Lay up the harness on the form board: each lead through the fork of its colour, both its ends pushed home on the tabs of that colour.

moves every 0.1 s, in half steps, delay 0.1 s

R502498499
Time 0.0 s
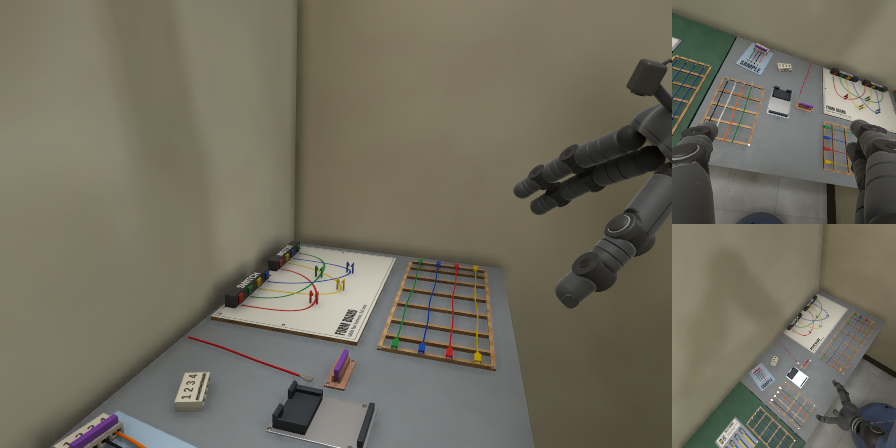C516 R555537363439574530517476595152t500408677i515590678m485590678e600405420

R502494499
R502484499e498490504
R502472499e497476502
R502460499e497464502
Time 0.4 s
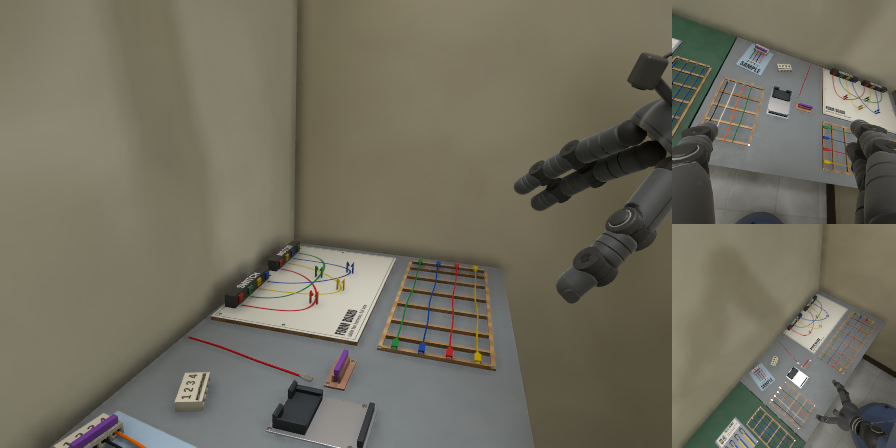C516 R554535363439574530518476595152t500408677i515590678m485590678e600404421

R504454500e499458505
R503444501e502454508
R502448499e500456507
R502450499e499458505
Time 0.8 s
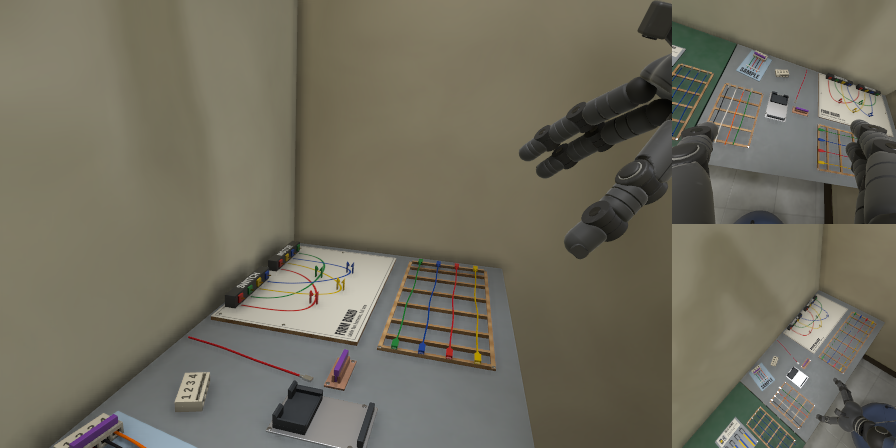C516 R554524363439574530518476595152t500408677i515590678m485590678e601395421

R502456499e498460504
R502456499e497460502
R503456498e497460502
R503458498e497462502
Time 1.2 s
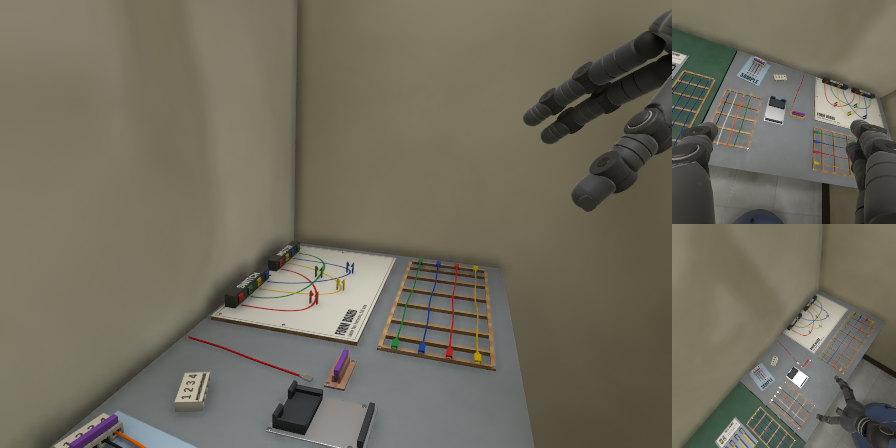C516 R554515363439574530518476595152t500408677i515590678m485590678e601385421

R502458499e497462502
R502456499e497460502
R502452499e498458504
R503454498e498460504
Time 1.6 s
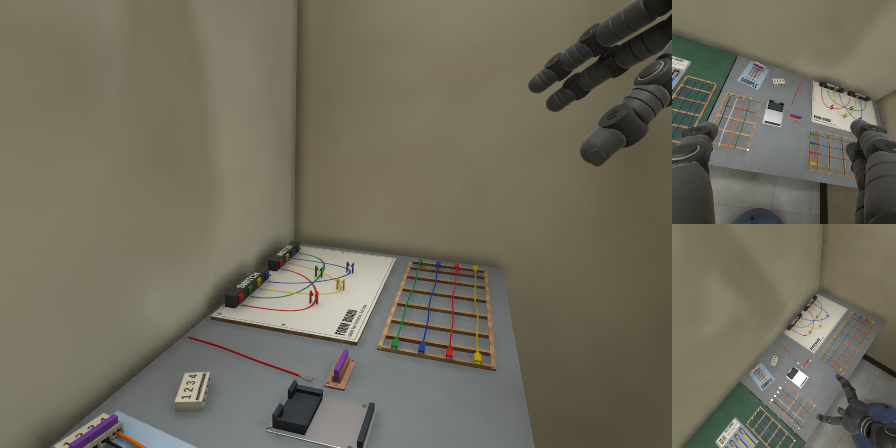C516 R554506363439574530518476595152t500408677i515590678m485590678e601376421

R503454498e498460504
R502460499e496462500
R502470499e492468498
R502484499
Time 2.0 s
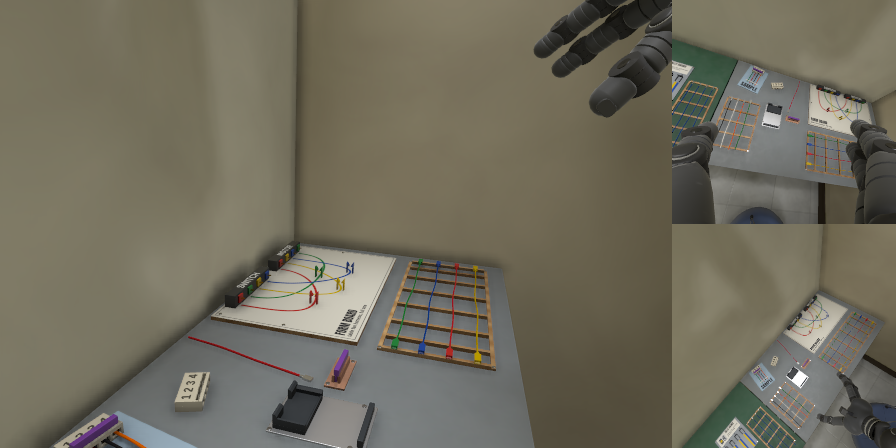C516 R554497363439574530518476595152t500408677i515590678m485590678e601367421

hold
hold
hold
hold
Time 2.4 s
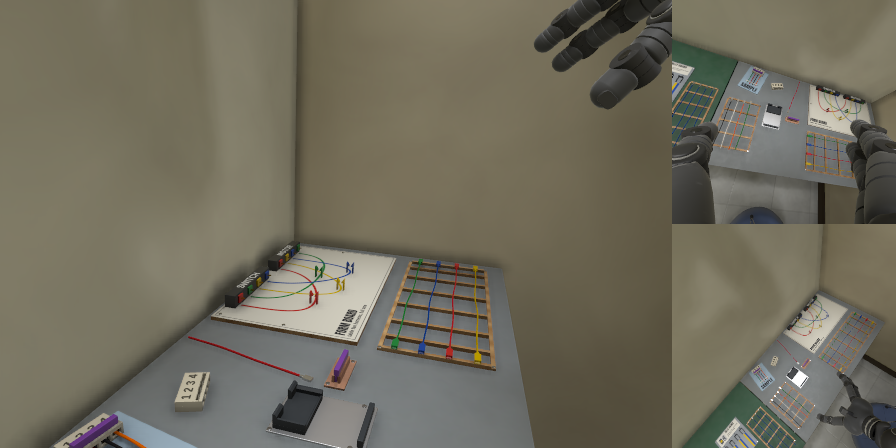C516 R554496363439574530517476595152t500408677i515590678m485590678e600364421

hold
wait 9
Rt500508500i500492500m500492500
Rt500512500i500488500m500488500
Rt500511500i500489500m500489500
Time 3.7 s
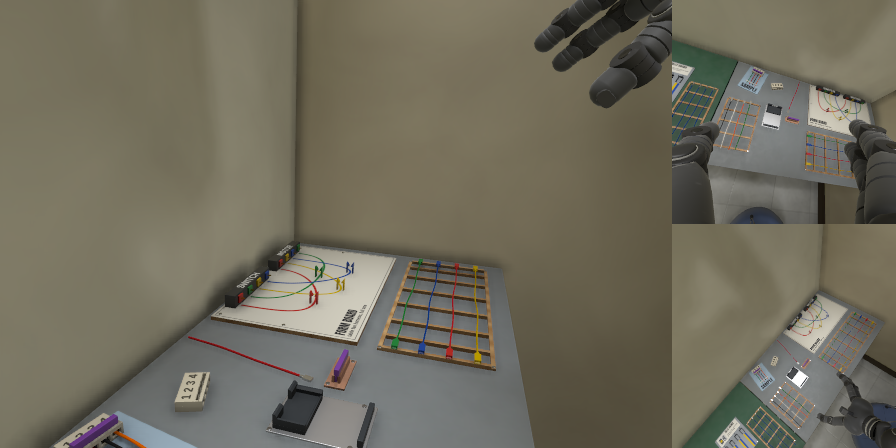C516 R554496363439574530517476595150t500413677i515585679m485585679e600364421

Rt500509499i500490499m500490499
Rt500507499i500489499m500489499
Rt500506500i500489500m500489500
Rt500506500i500488500m500488500
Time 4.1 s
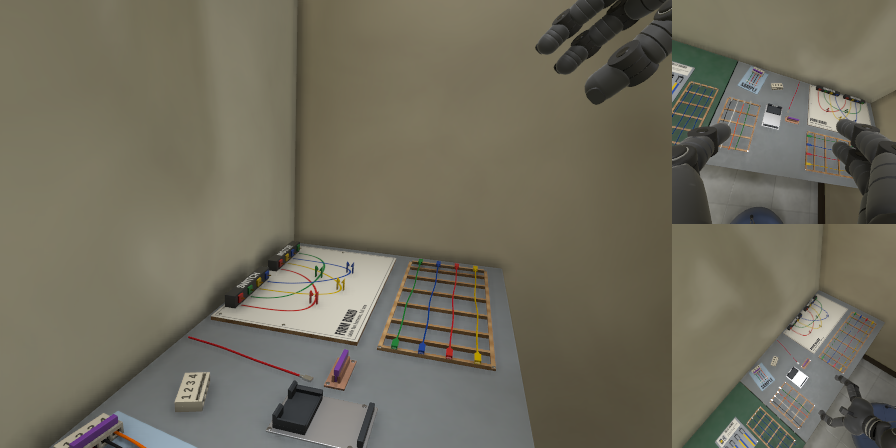C516 R554496363439574530517476595123t500425676i515571678m485571678e600364421

Rt500507500i500488500m500488500
Rt500508500i500488500m500488500
Rt500508500i500488500m500488500
Rt500509500i500488500m500488500
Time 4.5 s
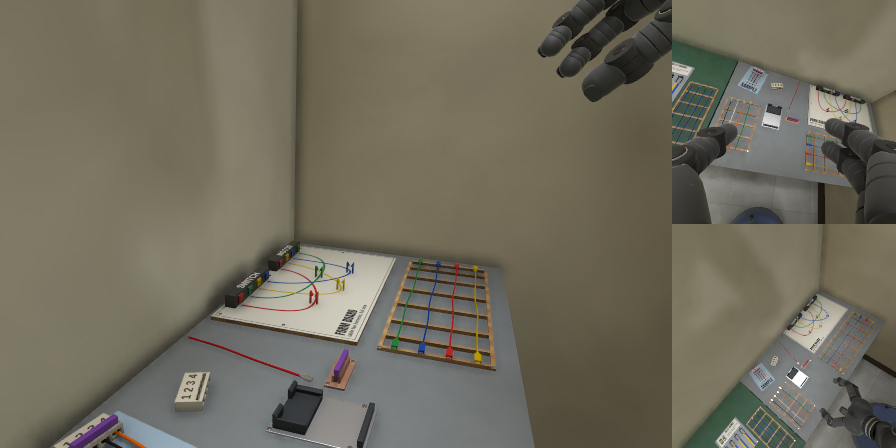C516 R554496363439574530517476595101t500433677i515557678m485557678e600364421

Rt500509500i500488495m500488495
Rt500509500i500488489m500488489
Rt500509500i500487483m500487483
Rt500509500i500489487m500489487
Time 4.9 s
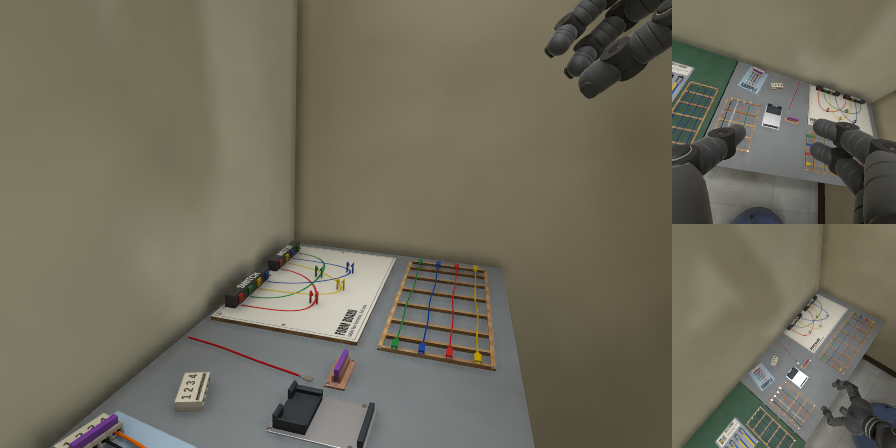C516 R554496363439574530517476595074t500444677i515541671m485540671e600364421

Rt500511493i500489492m500489492
Rt500512489i500490498m500490498
Rt500512484i500488499m500488499
Rt500513488i500490500m500490500
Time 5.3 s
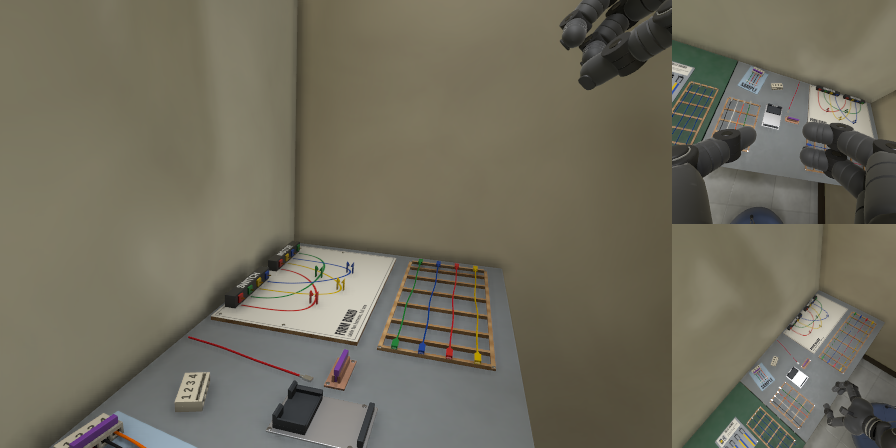C516 R554496363439574530517476595046t500458669i515527660m485527660e600364421

Rt500510493i500495500m500495500
Rt500508497i500497500m500497500
Rt500505499i500498500m500498500
Rt500505500
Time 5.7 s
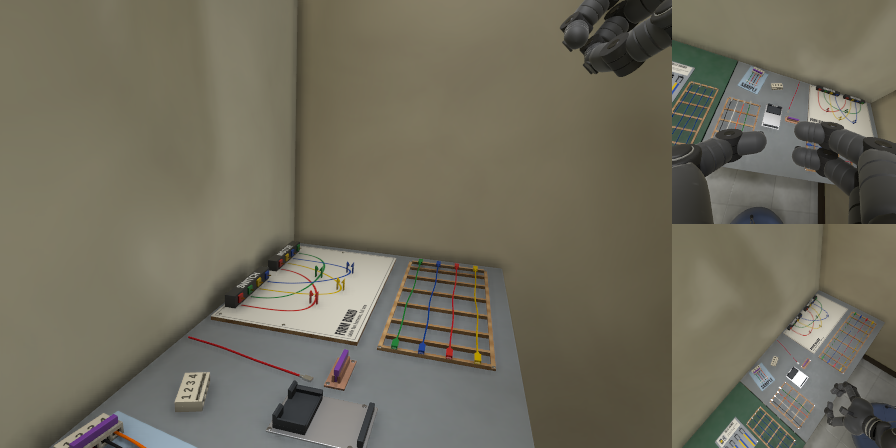C516 R554496363439574530517476595027t500471659i515520660m485520660e600364421

Rt500507500
Rt500506500
Rt500506500
Rt500501499i500499499m500499499
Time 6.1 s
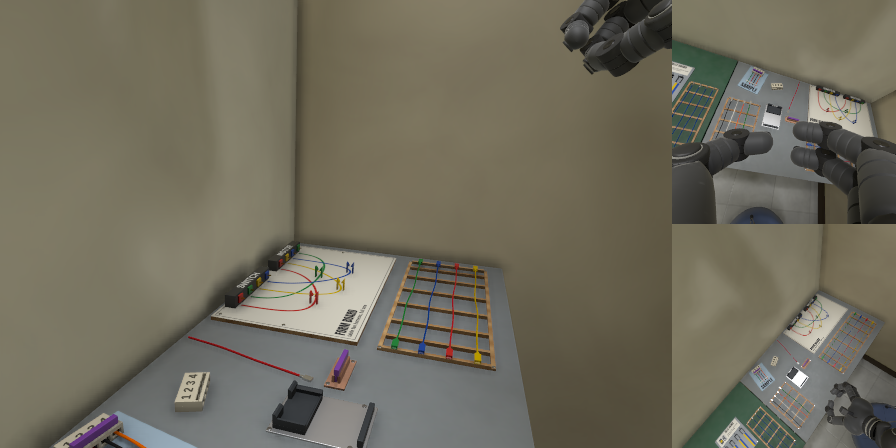C516 R554496363439574530517476595018t500477659i515518660m485518660e600364421

Rt500502500i500501500m500501500
Ri500501500m500501500
Ri500500501m500500501
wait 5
R505496497
hold
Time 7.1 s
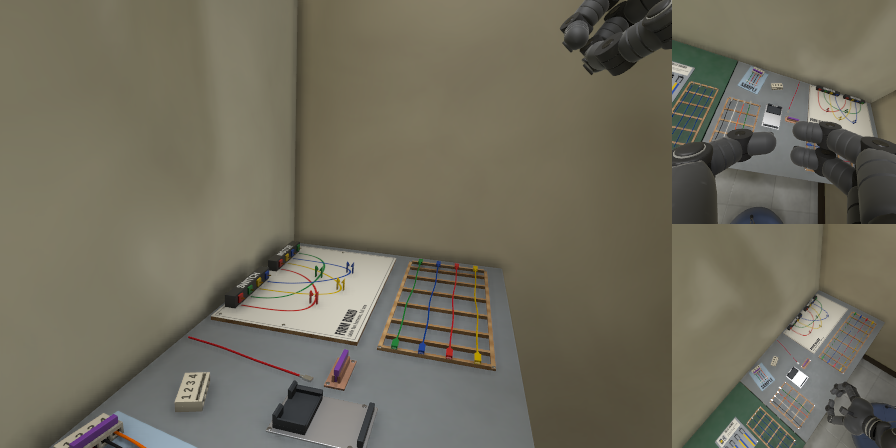C516 R554496363439574530517476595016t500480659i515518661m485518661e600364421

hold
hold
B502502501
B506508504
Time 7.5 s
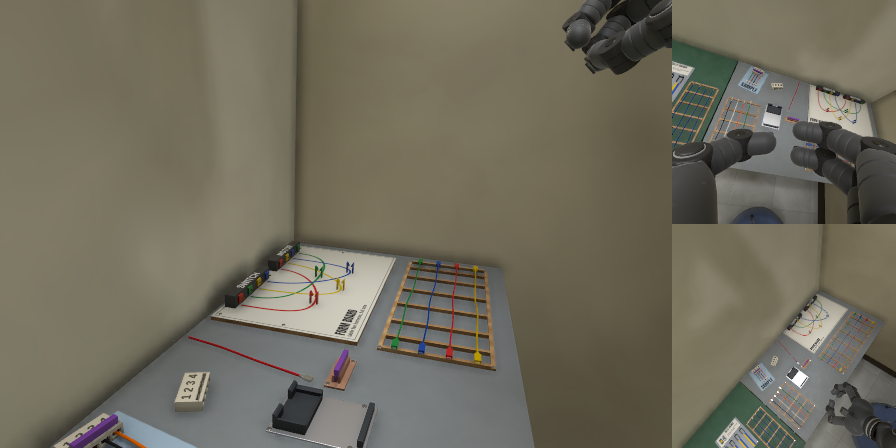C516 R555496363439574530517476595016t500480659i515518661m485518661e600364420

B513516508
B519524513
B526532517
B531538520
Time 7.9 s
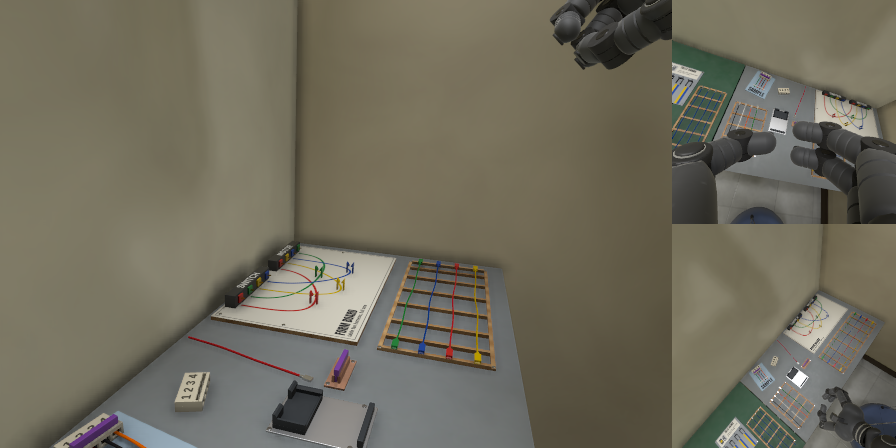C516 R547495353438574528515476596016t500480659i515518661m485518661e592365414

B535544523
R504496500 B538548525
B541552526
B541553527
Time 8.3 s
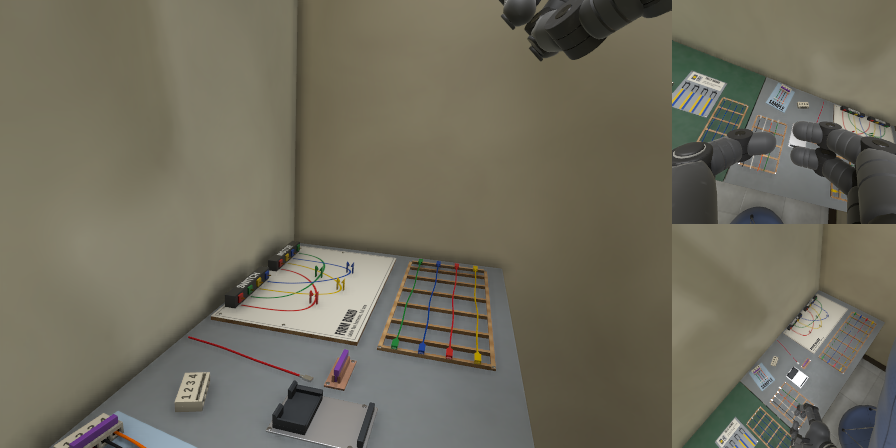C516 R527496328437574524508476597016t500480659i515518661m485518661e570364393

B542553528
B540551527
B538548525
B535544523
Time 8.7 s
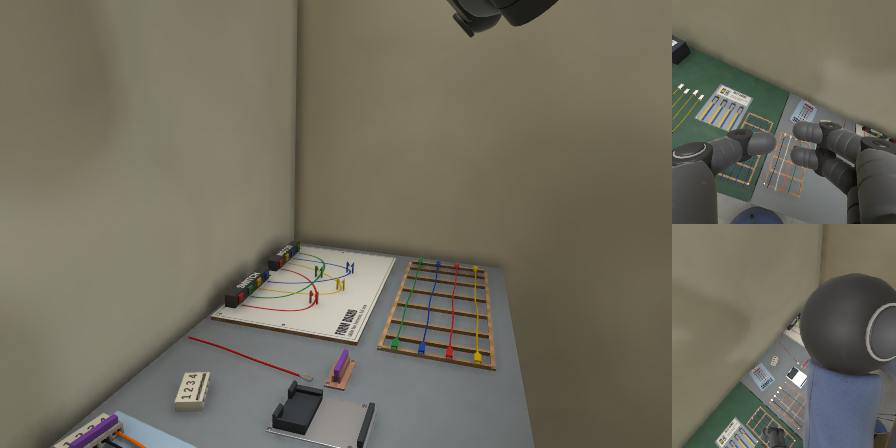C516 R507496298435574518500476597016t500480659i515518661m485518661e545364366

B530538520
B524531516
B519524512
B512515508
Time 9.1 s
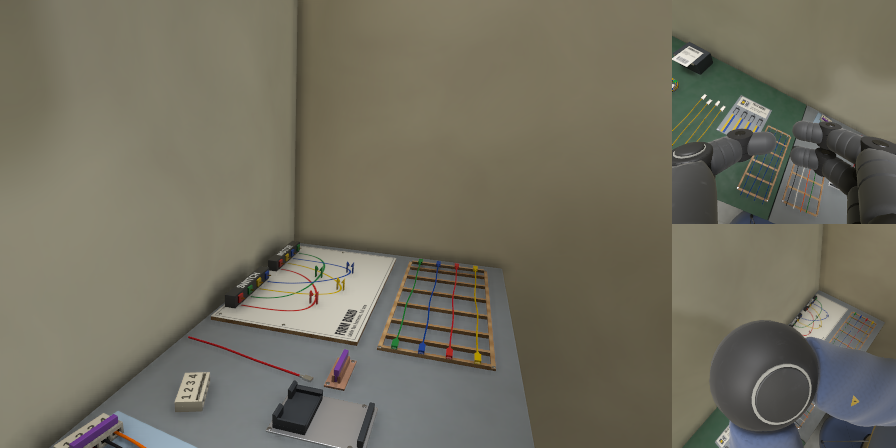C516 R495496276434574515495475597016t500480659i515518661m485518661e528364345

B506506504
hold
hold
hold
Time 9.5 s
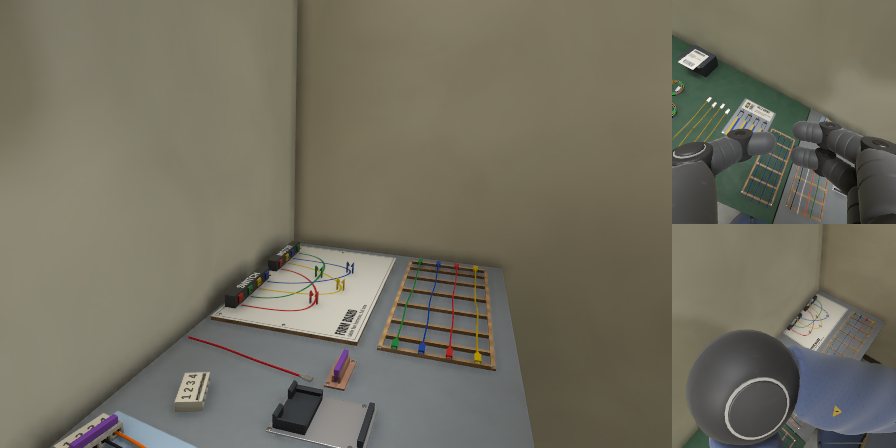C516 R494495273434574514494476597016t500480659i515518661m485518661e523364340

hold
R489498509495504496500e501488525
R481496526489510493500e491486559
R470498551478516487500e468502606
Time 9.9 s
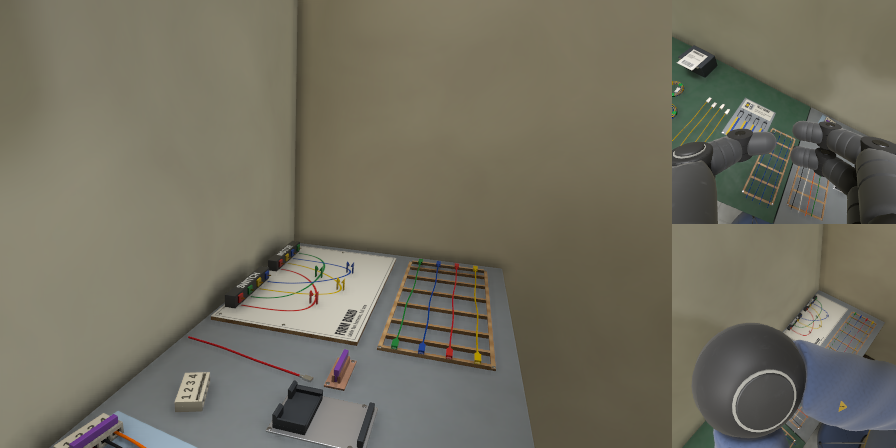C516 R492495274435575514495478597016t500480659i515518661m485518661e524363341

R459502572472522484500
R452508590469526484500
R455518595471526483500
R459526598471528483500
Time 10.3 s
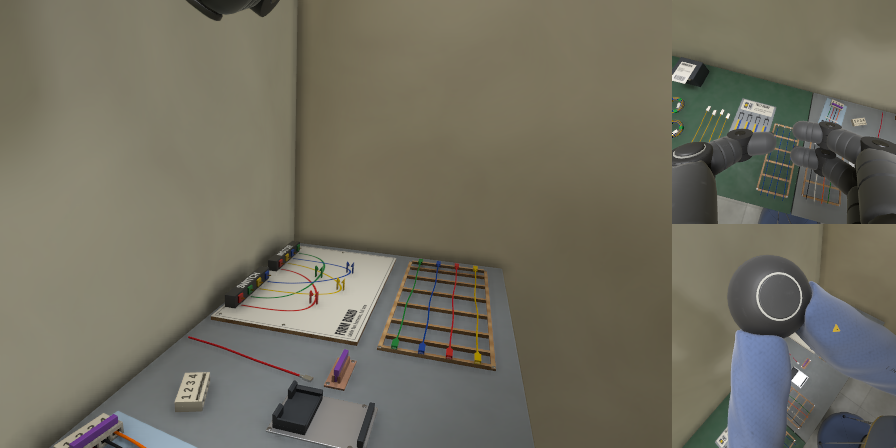C516 R482497290446584508511498599016t500480659i515518661m485518661e516365368

R463532602474530483500e475556672
R468540609475530482500e488560666
R472546613476532484500
R480552613479532485500
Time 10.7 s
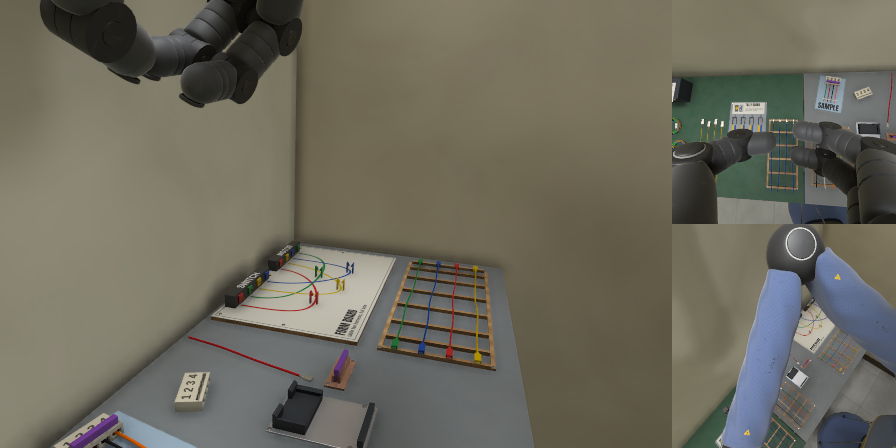C516 R474506314459591501534514593016t500480659i515518661m485518661e510376404

R485558614482530485500
R493560612483530487500e524570640
R502560611486530488500e532566630
R509560611486528488500e542570627
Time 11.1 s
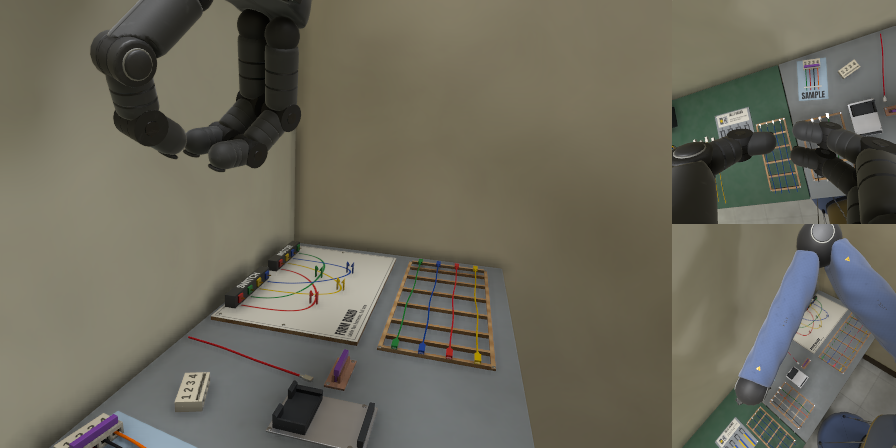C516 R471519339469595497556522580016t500480659i515518661m485518661e513391436

R515562610488528488500e546568619
R521562609491528489500e550566610
R526562608491528489500e558562603
R532564607491528489500e565558599
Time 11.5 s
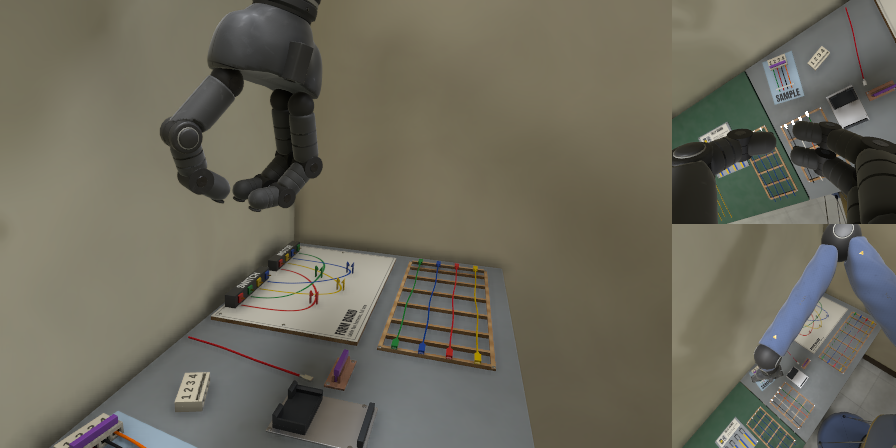C516 R474534364476597494574522564016t500480659i515518661m485518661e522405461

R538560605494528490500
R546560603495526489500
R551558603497526490500
R555558602497526490500e584546580
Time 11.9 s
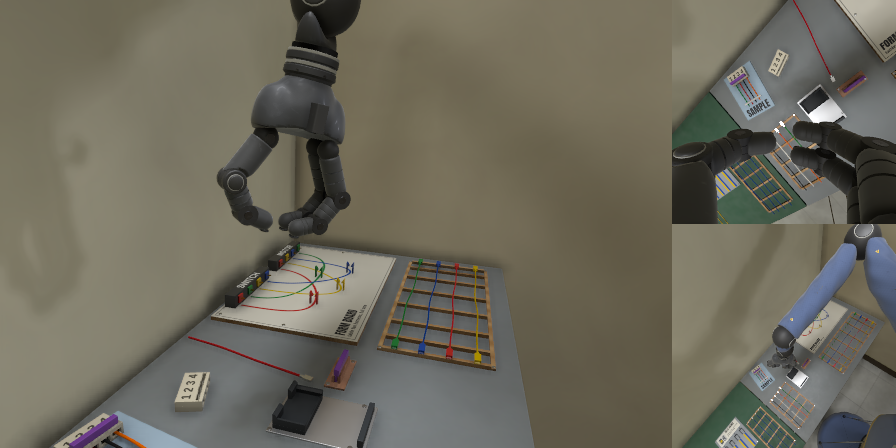C516 R483548388483598493587518546016t500480659i515518661m485518661e537417482

R560554599497526490500
R565552599499526491500
R568550597501526490500
R573546594501526490500e593536556
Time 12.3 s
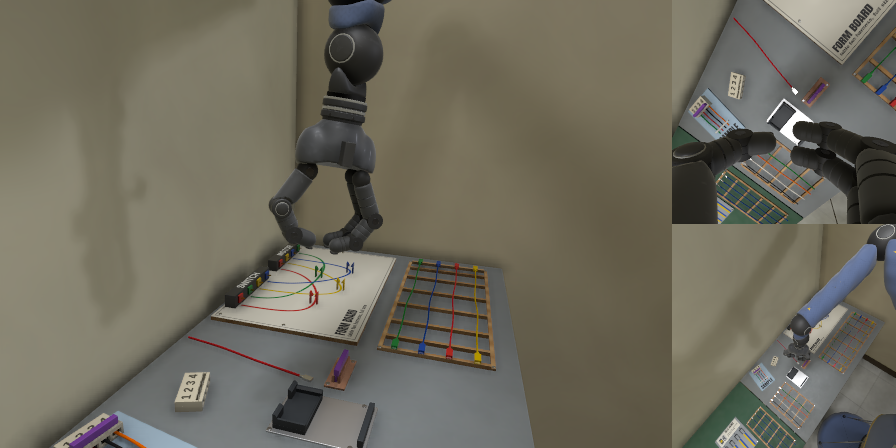C516 R496560411488599494595513528016t500480659i515518661m485518661e555427498

R578544593501526490500e597532551
R581540591502524492500e601536547
R584536589504524491500e603538543
R583530583504522491500e605542539
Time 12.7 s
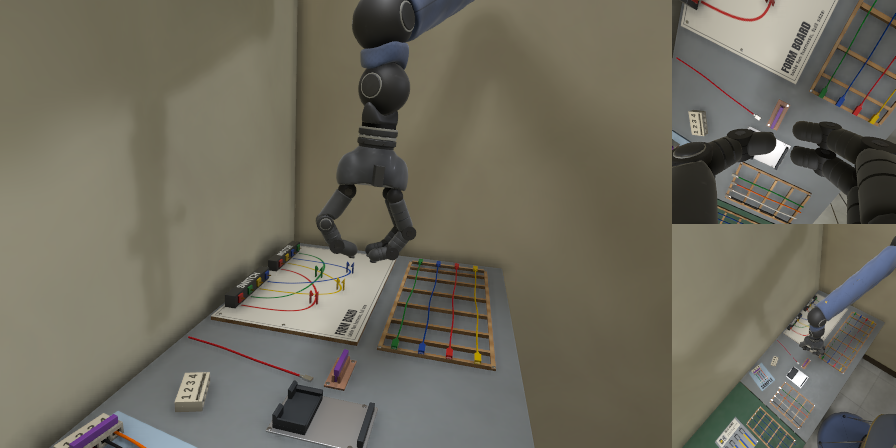C516 R513570432494600496599506509016t500480659i515518661m485518661e576435510

R576526571505518492500e605554535
R562518556505514492500e582544523
R544512539504512495500
R524502520
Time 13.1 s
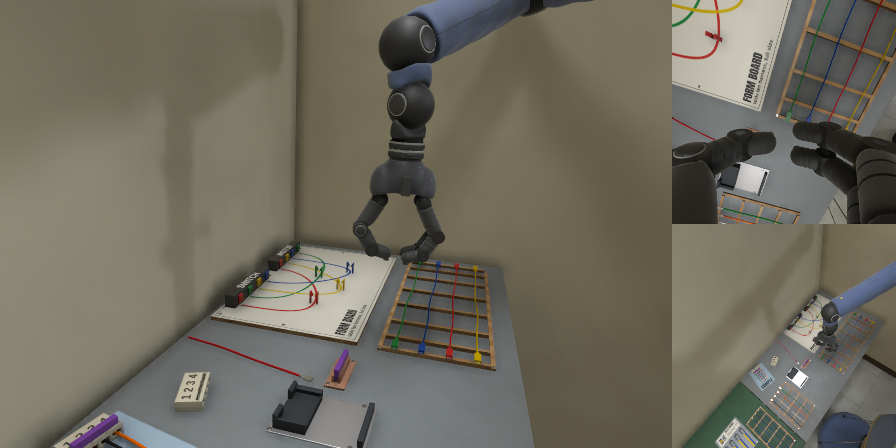C516 R528575447499600499600501496016t500480659i515518661m485518661e597445517

R513502506502502499500
hold
hold
hold
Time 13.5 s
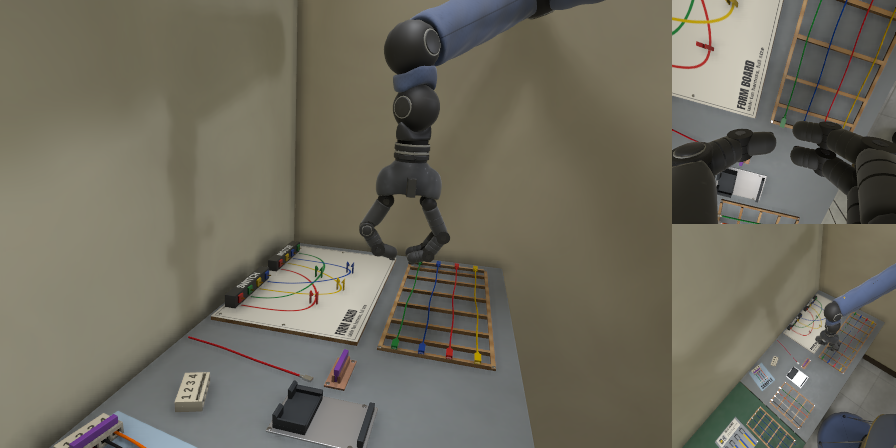C516 R531576449500600499600500494016t500480659i515518661m485518661e602446518

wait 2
R501494495
hold
R500496496
R501498497
